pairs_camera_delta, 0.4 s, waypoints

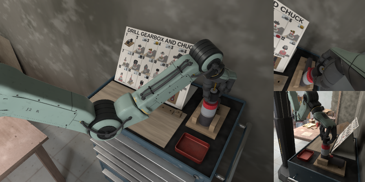R 288 12 755, 6 74 66, 81 -43 41, 34, tips 19 28 149, 31 82 150, 8 82 150, -14 51 67. Base. Camera 711, -5 -74 -67

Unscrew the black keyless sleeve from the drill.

position x=+1 y=+0 z=+0 rotation rx=-1.7 ry=-27.1 rz=-23.9 grip=-16 thumb thumb_x=+1 thumb_y=+19 thumb_z=-4 index index_x=-1 index_y=-7 index_z=-2 middle middle_x=+0 middle_y=-9 middle_z=-3 ring ring_x=+0 ring_y=+0 ring_z=+0 | base forward=+0 left=+0 turn_left=+0.0
